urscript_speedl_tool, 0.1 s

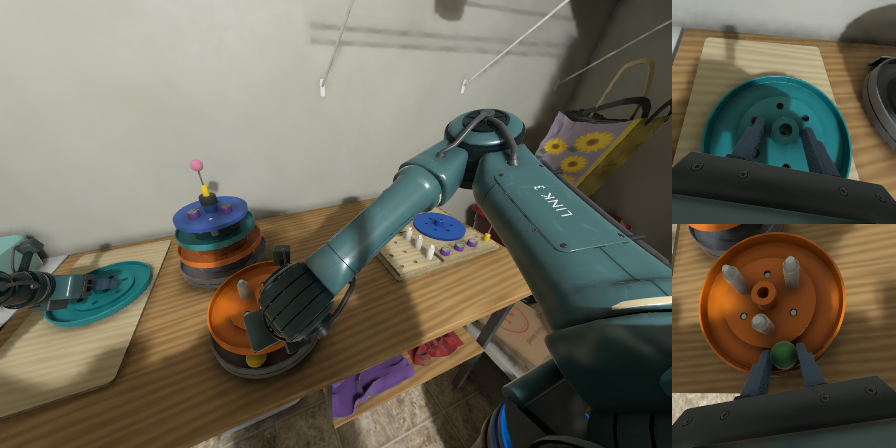R -95 372 243, -26 87 43, 86 0 52, 34. L -591 427 388, -7 71 70, 100 0 10, 52. Base. Camera 464, 0 54 84, 100 0 0

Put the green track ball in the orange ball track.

speedl(in_tool([0.001, 0.000, -0.003, 0.00, 0.00, 0.00]), a=5) # right
rq_move(140) # right
speedl(in_tool([0.000, 0.000, 0.000, 0.00, 0.00, 0.00]), a=5) # left
rq_move(197) # left
set_base([0.000, 0.000, 0.00])
